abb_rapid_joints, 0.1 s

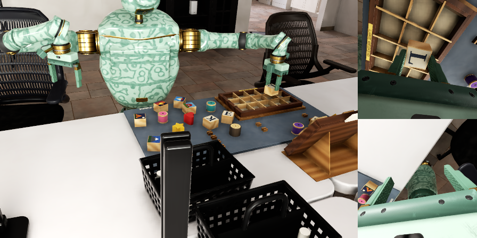R joints 122 74 -76 133 -120 135 -137, 397 -303 195, 1 0 -100, -51 -86 0, 110. L joints 126 112 -94 104 133 -130 -29, 326 613 108, 1 0 -100, 92 39 0, 47. Torso joints 145. Base. Camera 1599 -49 681, -86 15 -49, 15 99 3
T_ROB_R: MoveAbsJ [122.3,73.8,-76.5,133.1,-119.5,134.9,-136.8], vmax, fine, tool0;
T_ROB_R: g_MoveTo 110.0;
T_ROB_L: MoveAbsJ [126.5,111.9,-93.9,103.5,133.4,-129.5,-28.8], vmax, fine, tool0;
T_ROB_L: g_MoveTo 46.9;
Set_torso [144.8];
Set_base [0.0,0.0,0.0];

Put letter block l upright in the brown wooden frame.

T_ROB_R: MoveAbsJ [122.8,73.8,-76.4,133.1,-119.5,135.4,-137.0], vmax, fine, tool0;
T_ROB_L: MoveAbsJ [128.9,115.3,-94.2,103.7,133.6,-132.9,-39.6], vmax, fine, tool0;
T_ROB_L: g_MoveTo 37.1;
Set_torso [142.7];
Set_base [0.2,-0.2,0.0];
